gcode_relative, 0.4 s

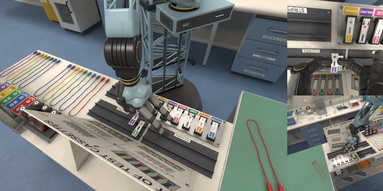R 473 -443 46, 5 3 -100, 80 60 6, 13, tips 0 -20 158, 30 120 162, 0 16 160, -30 115 164. Camera 818 -538 565, -62 22 -75, 40 92 -5

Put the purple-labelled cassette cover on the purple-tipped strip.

G91 G1 X7.0 Y80.3 Z1.7 A0.0 B-0.1 C0.4 S8.9
